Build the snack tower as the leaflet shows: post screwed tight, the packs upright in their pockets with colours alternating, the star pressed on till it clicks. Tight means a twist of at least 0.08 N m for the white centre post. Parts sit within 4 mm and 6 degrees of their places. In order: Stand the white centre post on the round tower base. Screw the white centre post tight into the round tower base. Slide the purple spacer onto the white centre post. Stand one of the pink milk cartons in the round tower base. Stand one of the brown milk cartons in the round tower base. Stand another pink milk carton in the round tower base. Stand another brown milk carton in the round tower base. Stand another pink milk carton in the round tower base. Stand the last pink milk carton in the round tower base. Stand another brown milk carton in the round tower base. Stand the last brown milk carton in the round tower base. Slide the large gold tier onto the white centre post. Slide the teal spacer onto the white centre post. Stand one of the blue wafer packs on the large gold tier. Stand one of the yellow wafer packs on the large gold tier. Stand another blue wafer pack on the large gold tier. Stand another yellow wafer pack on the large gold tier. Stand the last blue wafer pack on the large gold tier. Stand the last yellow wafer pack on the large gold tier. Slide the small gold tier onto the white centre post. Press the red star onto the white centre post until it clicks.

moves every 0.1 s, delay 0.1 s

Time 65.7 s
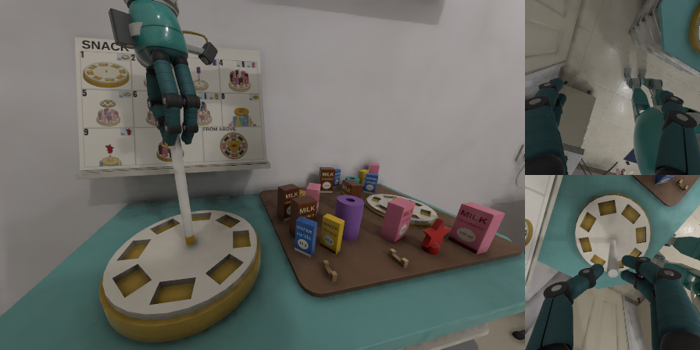C518 R467507317500600500573500432023t500480646i512520647m488519647e541437317 L405489222500600500582500557126t500575645i512426647m488426647e390448151 E465518

Rt500505500i500495500m500495500
Rt500504500m500496500
Rt500505500i500495500m500495500
Rt500505500i500495500m500495500
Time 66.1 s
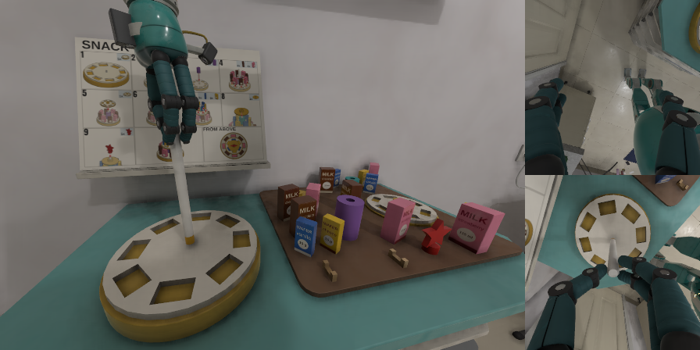C518 R467507317500600500573500432012t500485645i512515647m488513646e541437317 L405489222500600500582500557126t500575645i512426647m488426647e390448151 E465518

Rt500499500i500495500m500495500
Ri500498500m500495500
Ri500500499m500495500
Rt500502499i500498499m500499499
Rt500509497i500494498m500497498
Rt500513495i500490496m500493496
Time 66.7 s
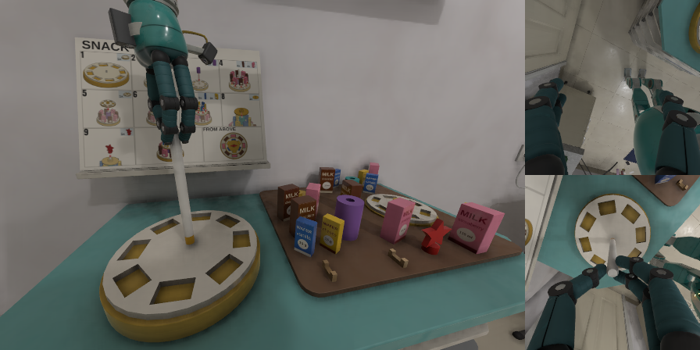C518 R467507317500600500573500432007t500485645i512511646m488508646e541437317 L405489222500600500582500557126t500575645i512426647m488426647e390448151 E465518

Rt500511496i500491497
R500500500i500491497m500493497
Rt500510496i500490496
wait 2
R500500500500524500500t500511495i500490496m500493497e499492496
R500500500500548500500i500489496
R500500500500556500500t500512495e498489494
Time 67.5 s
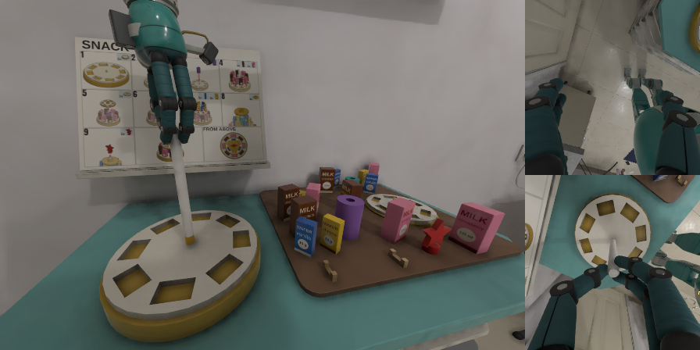C518 R467507317500600500563500422004t500487645i512511646m488506645e541436317 L405489222500600500582500557126t500575645i512426647m488426647e390448151 E465518

R500500500500557500500t500514494i500488495m500492497
R500500499500557500500i500487495e497489493
R500500499500556500500e497488492
R500500499500557500500e497487491
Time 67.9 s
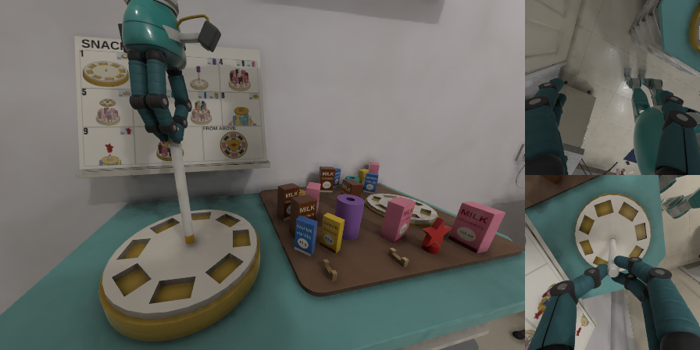C518 R467507317500600500482500402004t500487645i512510646m488505645e540431314 L405488222500600500582500557126t500575645i512426647m488426647e390448151 E465518

R500500499500557500500
R500500498500557500500e496487490
R499500498500556501500
R499500498500556500500e495486488
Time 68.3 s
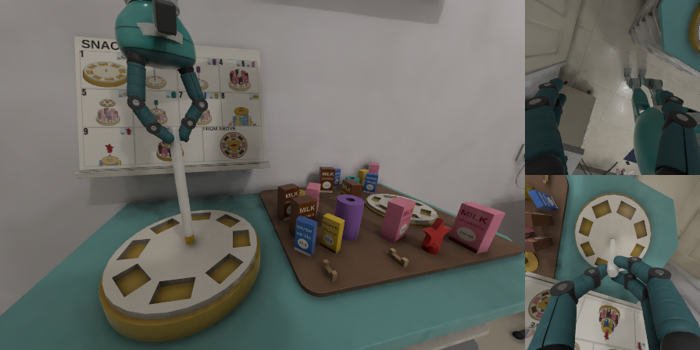C518 R467507318500600500414500450004t500487645i512510646m488505645e538426310 L405488222500600500582500557126t500575645i512426647m488426647e390448151 E465518

R499500498499556500500
R498500498500556500500
R498500498500555500500
R498500498500554501500t500515493m500495497e500498498
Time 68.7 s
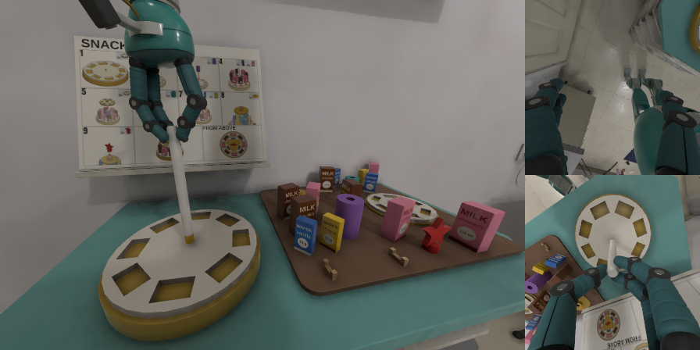C518 R467507318500600500405500531003t500486645i512510646m488505645e535421306 L405488222500600500582500557126t500575645i512426647m488426647e390448151 E465518

R498500499500554500500e501501501
R497500499500554500500e497499498
R497500499500554500500e500499499
R497500500501554501500e500500500
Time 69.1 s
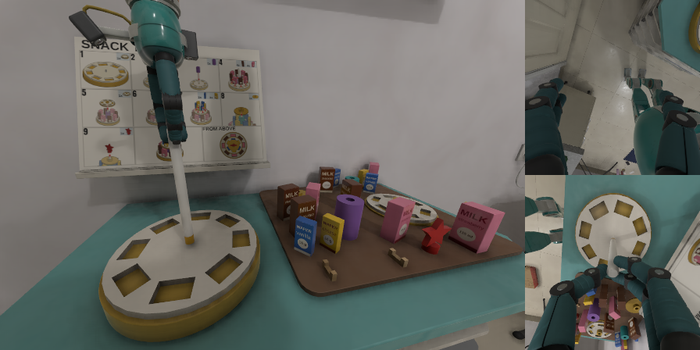C518 R467507317500600499458501591004t500487645i512510646m488505645e535420305 L405488222500600500582500557126t500575645i512426647m488426647e390448151 E465518

R497500500501554500500e501500500
R497500500500554500500e501501501
R498500501500554500500e499503502
R498500501500554500500
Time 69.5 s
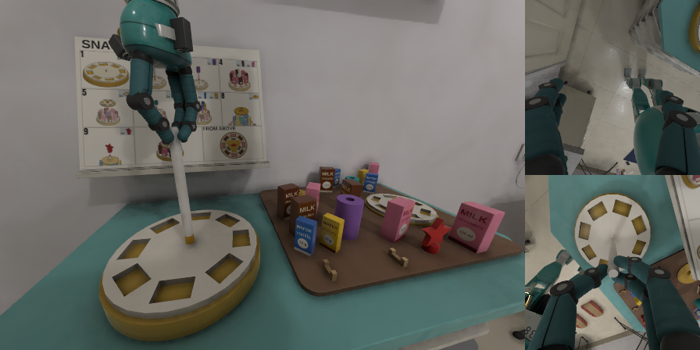C518 R467507317500600500538500592004t500487645i512510646m488505645e535420305 L405488222500600500582500557126t500575645i512426647m488426647e390448152 E465518

R498500501500555500500
R498500501500557500500t500507497i500493497m500497499
R499500501501557500500t500499500i500499500m500499500e491488486
R499500501501544500500t500498500i500501500m500501500
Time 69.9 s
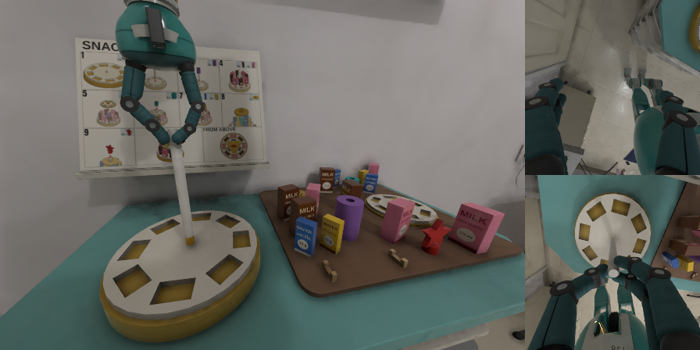C518 R467508317500600499594500533004t500487645i512510647m488506645e533419302 L405489222500600500582500557126t500575645i512426647m488426647e390448151 E465518

R500500501500521500500t500497500i500502500m500503500
R500500501t500497500i500504500m500504500
Rt500495500i500507500m500510500
Rt500497500i500507499m500512500
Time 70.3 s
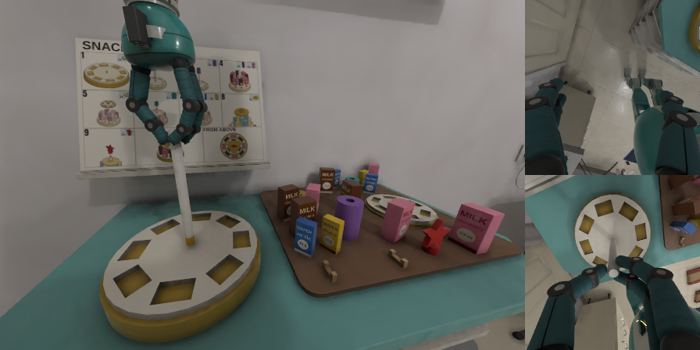C518 R467508317500600500600500494010t500484645i512513647m488508646e531416299 L405489222500600500582500557126t500575645i512426647m488426647e390448151 E465518

Ri500504500m500511501
Rm500504501
hold
R500500500500487500500e506506509
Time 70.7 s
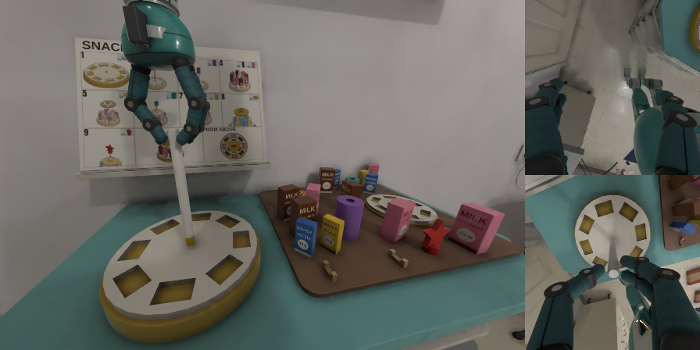C518 R467508317500600500600500494022t500481645i512519647m488520646e531416299 L405489222500600500582500557126t500575645i512426647m488426647e390448151 E465518

R500500500500463500500m500499500
R500501500500447500500
R500499500500442501500e510512514
R500500500500441500500
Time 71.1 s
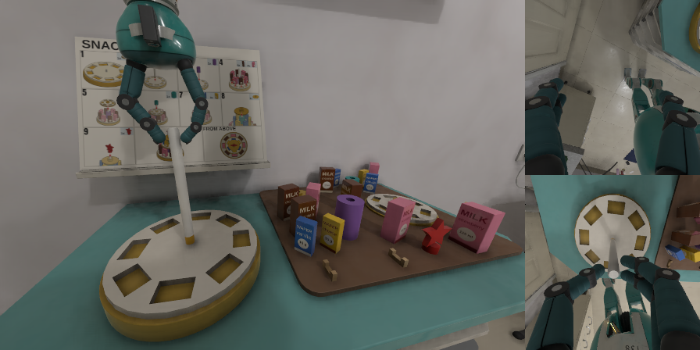C518 R467507317500600500591500541021t500481645i512519647m488519646e535420305 L405489222500600500582500557126t500575645i512426647m488426647e390448151 E465518

R500501500500441500500
R500500500500442500500e506511510
R500500500500442500500
R500500500500442500500
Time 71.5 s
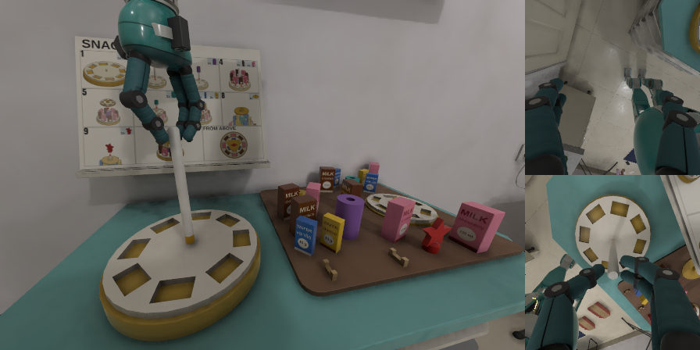C518 R467507317500600500526500597021t500481645i512519647m488519646e538425310 L405488222500600500582500557126t500575645i512426647m488426647e390448151 E465518

R500501500499441500500e503513509
R500500500499441500500
R500500500500442500500e503511507
R500501500500442500500
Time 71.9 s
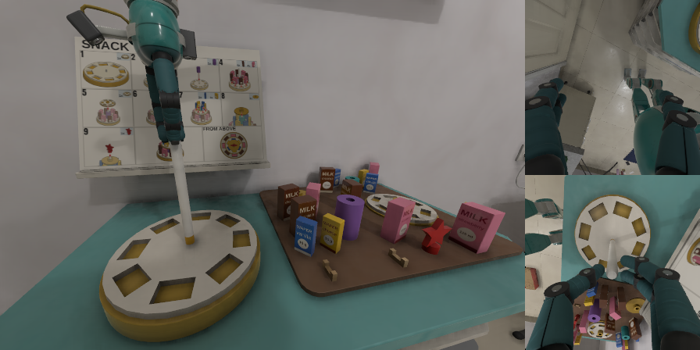C518 R467507317500600500441500581021t500481645i512519647m488519646e540431314 L405488222500600500582500557126t500575645i512426647m488426647e390448151 E465518

R499500499500441500500e502510506
R500500500500441500500
R500500500500441500500e502510505
R500500500500442500500
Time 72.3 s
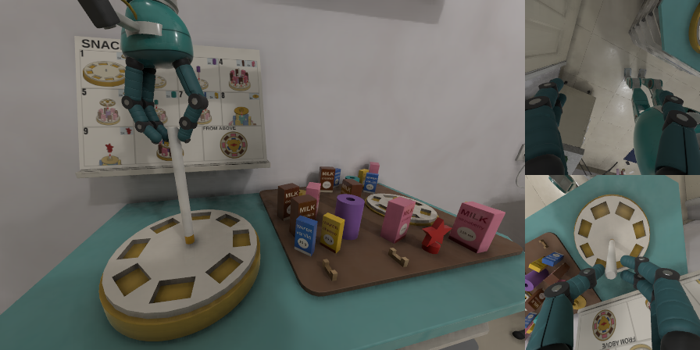C518 R467507317500600500400500505021t500481645i512519647m488519646e541436317 L405488222500600500582500557126t500575645i512426647m488426647e390448151 E465518

R500500500500442500500e501509504
R500502500500441500500
R500500500500441500500e501508504
R500500500500441500500
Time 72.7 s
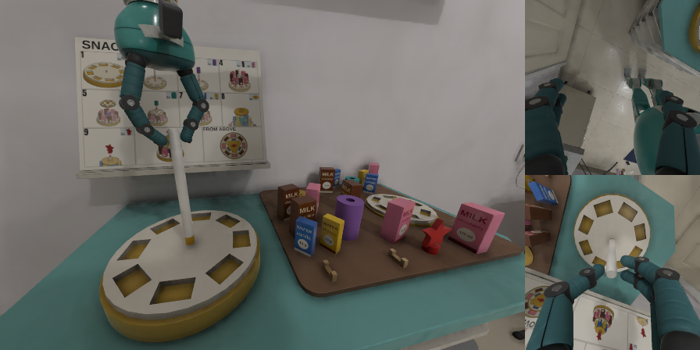C518 R467507317499600500433500426021t500481645i512519647m488519646e541441319 L405489222500600500582500557126t500575645i512426647m488426647e390448151 E465518

R500499500500441500500
R500499500500442500500e501508503
R500501500500442500500
R499501499500441500500t500504500i500494500m500495500e499507502
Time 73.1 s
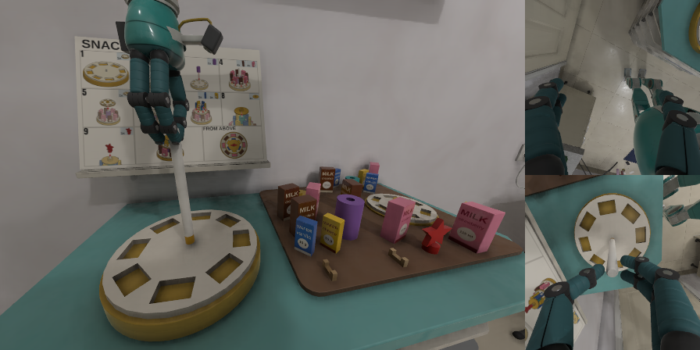C518 R467507317500600500515500401021t500481645i512519647m488519646e542445321 L405488222500600500582500557126t500575645i512426647m488426647e390448151 E465518

R500501500500441500500
R500499500500455500500t500504500i500494499m500495500
R500500500500478500500t500504500i500494499m500495500
Rt500504500i500495500m500495500
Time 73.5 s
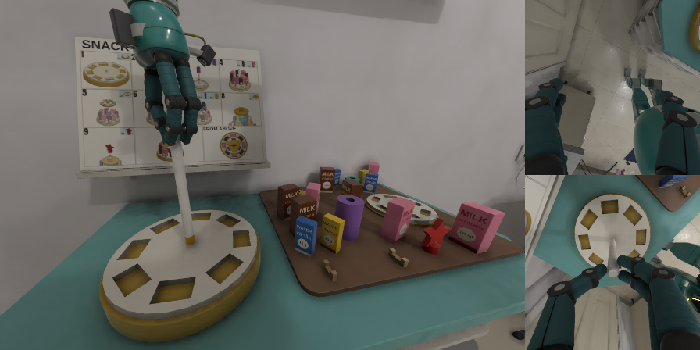C518 R467507317500600499582500443013t500484645i512514647m488514647e542448322 L405489222500600500582500557126t500575645i512426647m488426647e390448151 E465518

Rt500499500i500501500m500495500
Ri500501500m500495500
R500501500500513500500m500495500e500495499
R500500500500537500500t500501500i500499500m500499500
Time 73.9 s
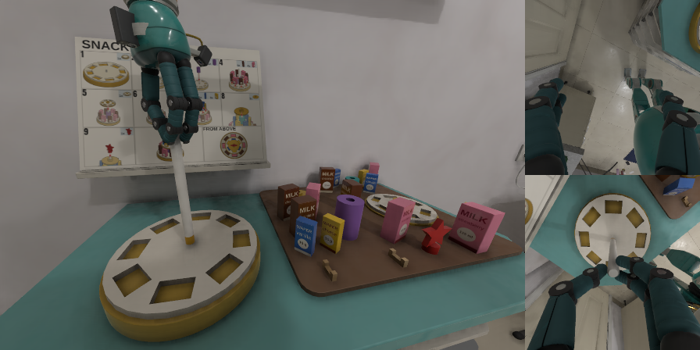C518 R467507317500600500585500447009t500484645i512513647m488509647e542449322 L405489222500600500582500557126t500575645i512426647m488426647e390448151 E465518

R500500500500553500500t500507498i500494498m500496498
R500499500500558500500t500511496i500491497m500494496e499490496
R500500500500559500500t500513495i500490496m500492496
R500500500500559500500t500514494i500490496m500493497
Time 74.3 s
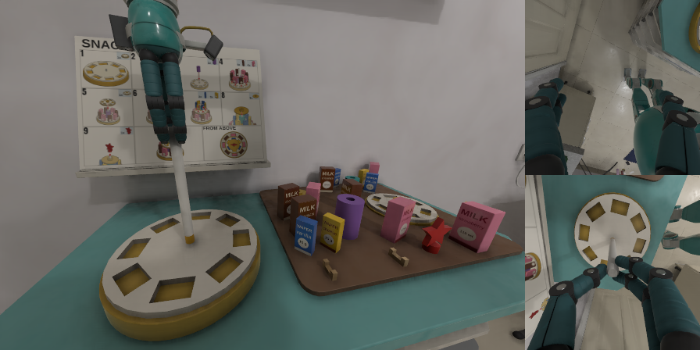C518 R467507317500600500531500405005t500486645i512511646m488506646e542445321 L405488222500600500582500557126t500575645i512426647m488426647e390448151 E465518

R501500499500558500500t500514493i500489495e499490496
R501500499500558500500
R500500498500558500500i500489495e499490496
R500499498499559500500m500496498
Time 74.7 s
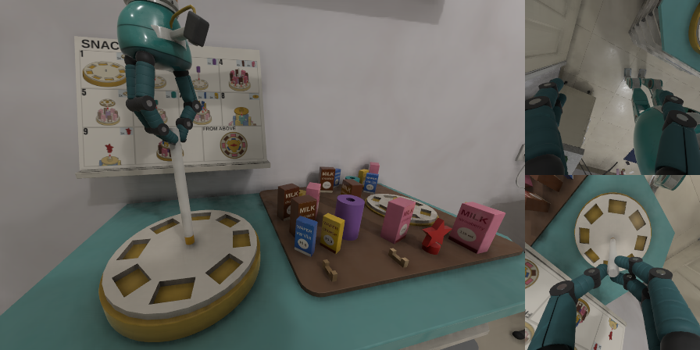C518 R467507318500600500446500416003t500487645i512511646m488503645e542441319 L405488222500600500582500557126t500575645i512426647m488426647e390448151 E465518

R500499498499559500500e498490495
R499499498500558500500
R499499497500558500500e498487493
R498499497500558500500
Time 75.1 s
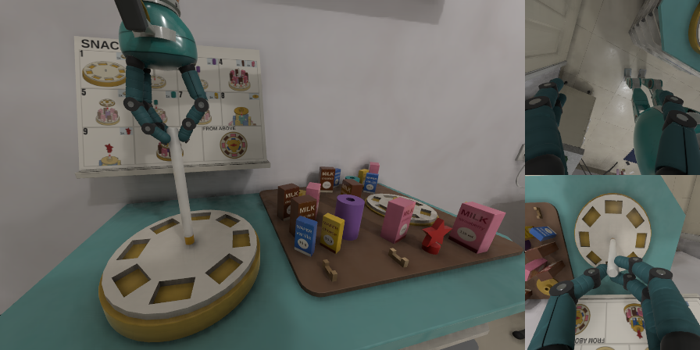C518 R467508318500600500401500488003t500487645i512511646m488503645e541437317 L405488222500600500582500557126t500575645i512426647m488426647e390448151 E465518

R498499498500558500500
R497499498500559501500e497488493
R497499498500559501500
R497499498500558500500e495487491
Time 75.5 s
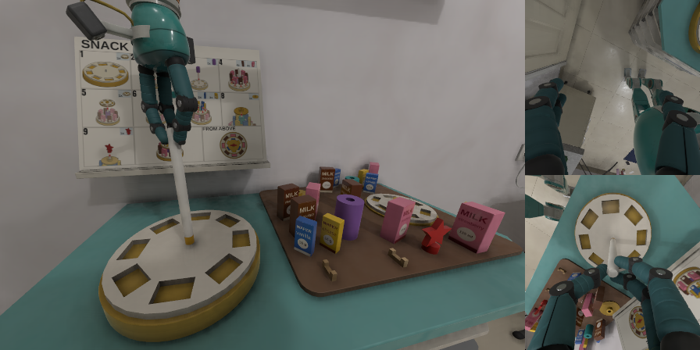C518 R467507318500600500428500569003t500487645i512511646m488503644e540432315 L405488222500600500582500557126t500575645i512426647m488426647e390448151 E465518

R497499499500558500500
R497499500501559500500
R497499500501559500500e494488490
R497499500500559501500e494484487
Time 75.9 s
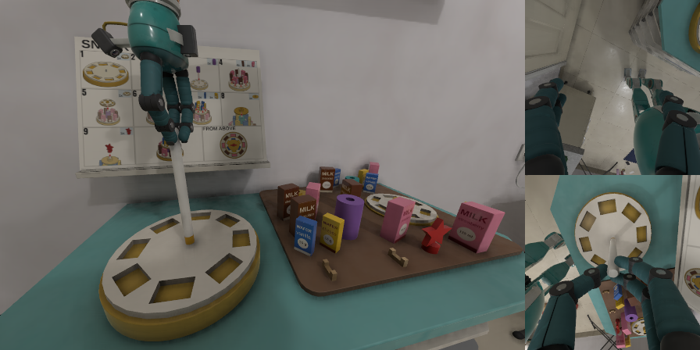C518 R467508317500600500508500600003t500487644i512511646m488503645e538428312 L405488222500600500582500557126t500575645i512426647m488426647e390448151 E465518

R497499501500558501500i500488495m500497499
R497499501500558500500
R498499502501558500500t500507497i500494497m500498499e490487486
R499499502501558500500t500499500i500499500m500499500
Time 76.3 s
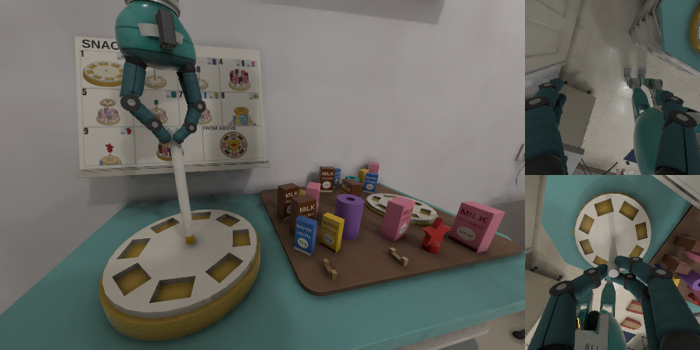C518 R467507317500600499582500557003t500487644i512511646m488504645e536422307 L405488222500600500582500557126t500575645i512426647m488426647e390448152 E465518

R499499502501545500500t500498500i500501500m500501500
R499499502500522500500t500498500i500503500m500503500
R499499501500506500500t500497500i500504500m500504500
R500500501t500495500i500505500m500510500
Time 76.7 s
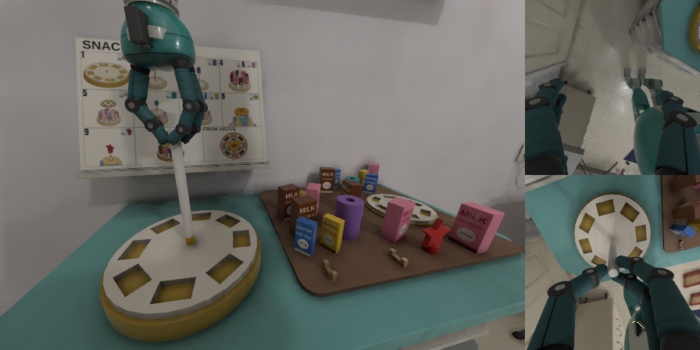C518 R467508317500600500600500497007t500485645i512513646m488506645e533418302 L405489222500600500582500557126t500575645i512426647m488426647e390448151 E465518

Rt500497500i500505500m500513501
Ri500503500m500513501
Rt500500501m500507501
Rm500501501
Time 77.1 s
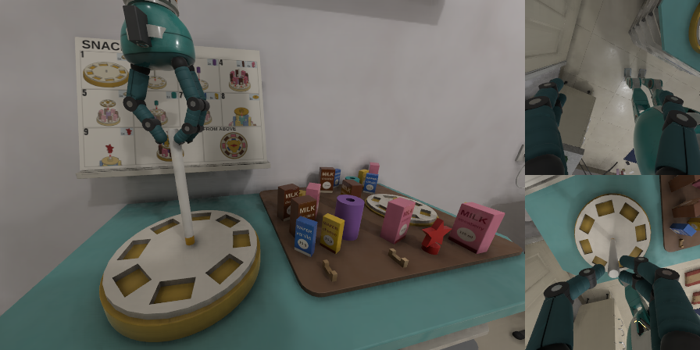C518 R467508317500600500600500496020t500481645i512518646m488518646e533418302 L405489222500600500582500557126t500575645i512426647m488426647e390448151 E465518

R500500500500486500500e502500501
R500500500500463500500
R500500500500447500500
R500500500500442501500t500499500e508512513
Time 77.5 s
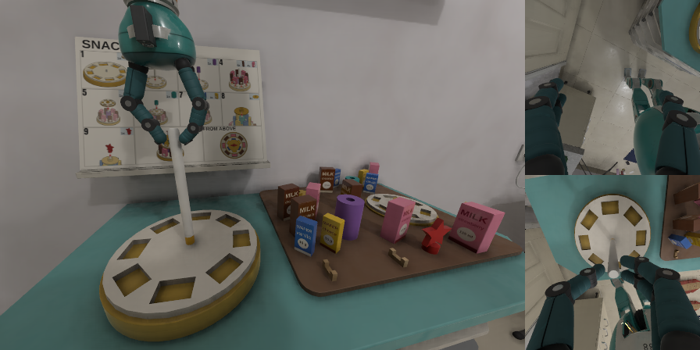C518 R467507317500600500597500522021t500481646i512518646m488519647e534419304 L405489222500600500582500557126t500575645i512426647m488426647e390448152 E465518

R500500500500442501500
R500500499500441500500
R500502500500441499500e504515512
R500500501500441500500
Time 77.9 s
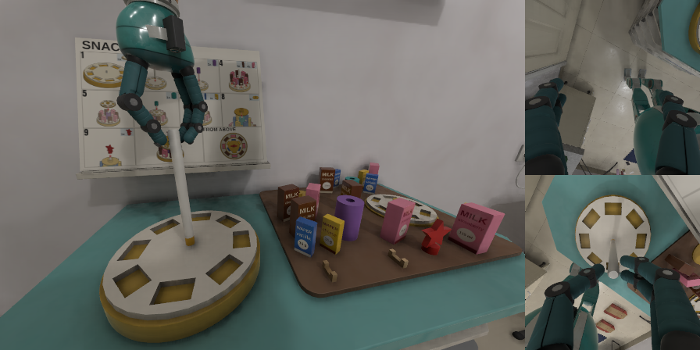C518 R467508317500600500545500589021t500480646i512518646m488519647e537426310 L405489222500600500582500557126t500575645i512426647m488426647e390448151 E465518

R500500500500441500500e504512509
R500499500500441500500
R500500500500442500500e503509506
R500501500499442500500
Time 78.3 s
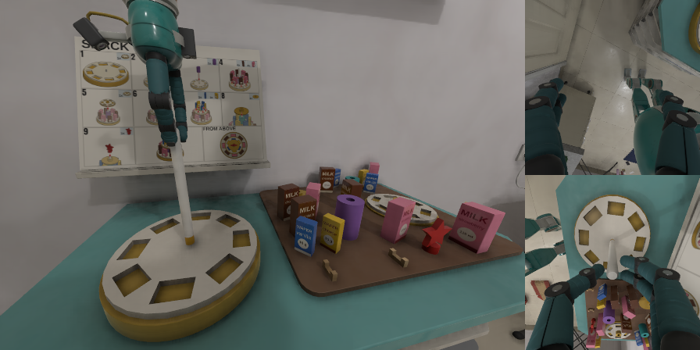C518 R467507317500600500458500591021t500480646i512518646m488519647e539431314 L405488222500600500582500557126t500575645i512426647m488426647e390448151 E465518

R500500500500441500500
R500500500500441500500e502511506
R500500500500441500500
R499500500500441500500e501510505
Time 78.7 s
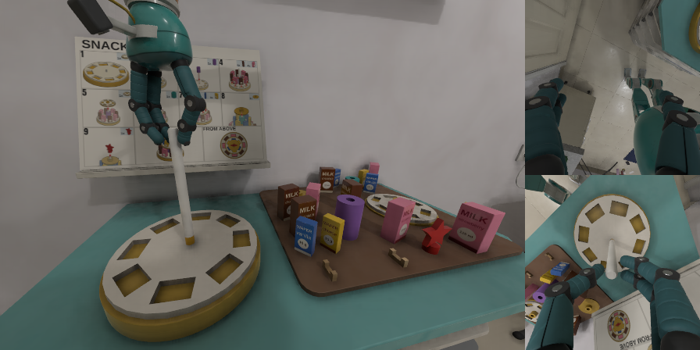C518 R467508317500600500403500525021t500480646i512518646m488519647e541436317 L405489222500600500582500557126t500575645i512426647m488426647e390448151 E465518

R500501500500441500500
R500500500500442500500e501508504
R500500500500442500500
R500500499500441500500
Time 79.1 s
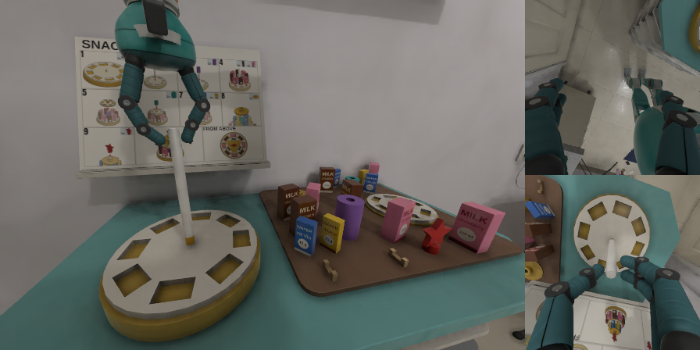C518 R467508317500600500419499441021t500480646i512518646m488519647e541440319 L405489222500600500582500557126t500575645i512426647m488426647e390448151 E465518

R500501500500441500500e500508503
R500500500500441500500
R500499500500442500500
R500501500500442500500e500508503
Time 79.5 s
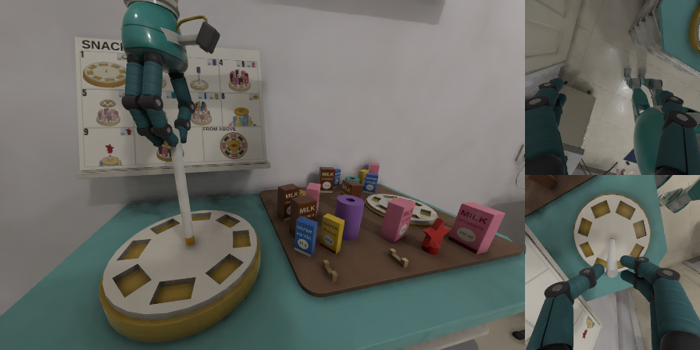C518 R467508317500600500496500400021t500480646i512518646m488519647e542444320 L405489222500600500582500557126t500575645i512426647m488426647e390448151 E465518

R499500500500441500500t500506500i500496500m500495500
R500500500500441500500
R500500500500455500500t500506500i500496500m500494500e501505502
R500500500500478500500t500506500i500495500m500494500
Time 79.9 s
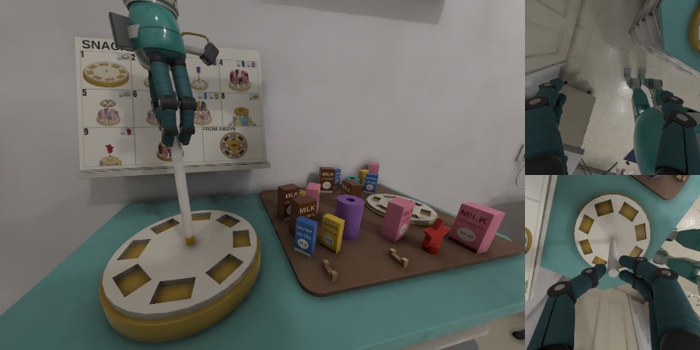C518 R467508317500600500575500433015t500484646i512516646m488516647e542448322 L405489222500600500582500557126t500575645i512426647m488426647e390448151 E465518

Rt500501500m500494500
Ri500495500m500494499
Ri500501500m500494500
R500500500500513500500t500505498i500498499m500498499
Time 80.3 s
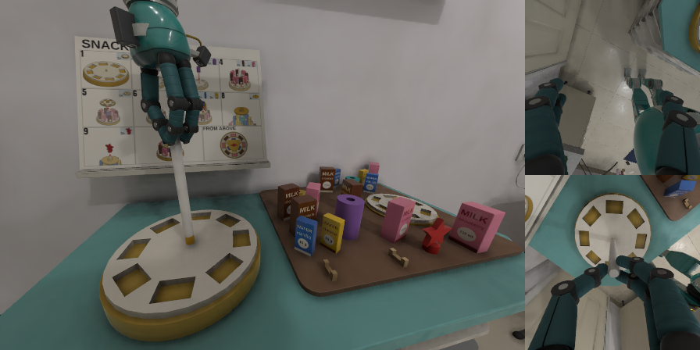C518 R467507317500600500586500449008t500486646i512512647m488510647e542448322 L405488222500600500582500557126t500575645i512426647m488426647e390448151 E465518

R500500500500537500500t500512495i500494497m500495497
R500500500500553500500t500514494i500491496m500493496e501492497
R500500500500558500500i500491497
R501500499500558500500t500514494i500490496m500493497e500490497
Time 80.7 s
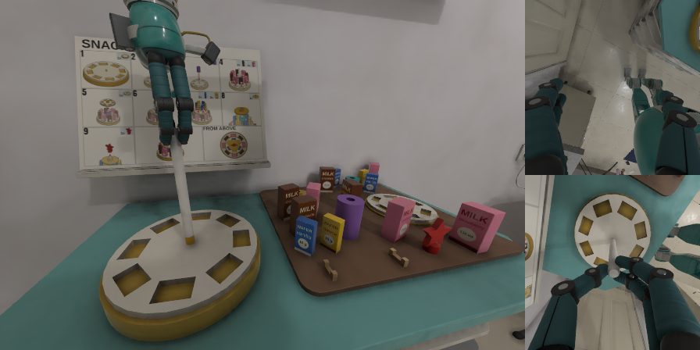C518 R467508317500600500554500416005t500487645i512512646m488507646e542447321 L405489222500600500582500557126t500575645i512426647m488426647e390448151 E465518

R501500499500558500500t500515493i500489496m500492497
R500499498500559500500t500516493e499490496
R500499498500559500500i500489496
R500500498500558500500e498489495
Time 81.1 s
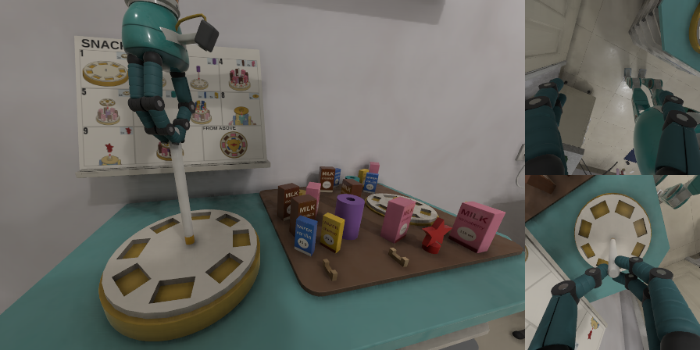C518 R467508318500600500469500405004t500488645i512511646m488506646e542443320 L405488222500600500582500557126t500575645i512426647m488426647e390448151 E465518

R499500497500558500500
R499499497500558500500
R498499497499559500500e498490495
R498500498500559501500
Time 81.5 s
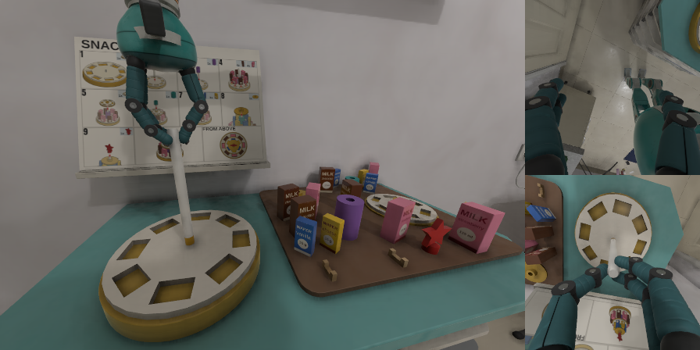C518 R467508318500600500407500464003t500488646i512511646m488505646e541439318 L405489222500600500582500557126t500575645i512426647m488426647e390448151 E465518

R498500498500558501500e498488494
R497500498500558501500
R497499498500558500500
R497499499500558500500e496488492
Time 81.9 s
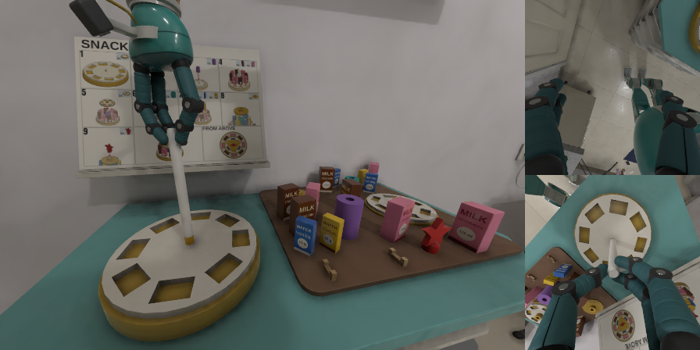C518 R467508318500600500413500550003t500488646i512511646m488505646e540434316 L405488222500600500582500557126t500575645i512426647m488426647e390448152 E465518

R497500499500559501500
R497500500500559501500e495487491
R497500500500558500500
R497499501500559500500e493486489
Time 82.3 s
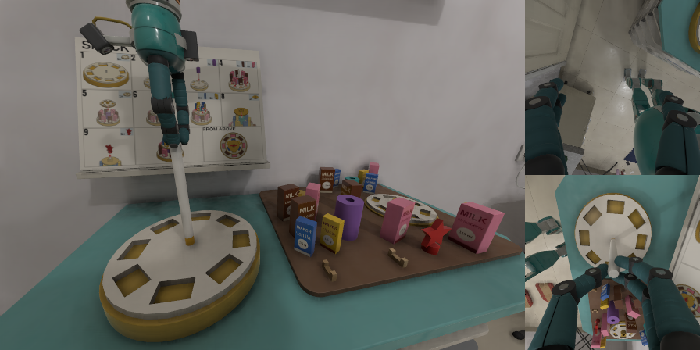C518 R467508317500600499484501599003t500488645i512511646m488505646e539430313 L405489222500600500582500557126t500575645i512426647m488426647e390448151 E465518

R497499501501558500500
R498500501501558500500
R498500502501559500500e494487488
R499500502500559500500t500508497i500494498m500497499
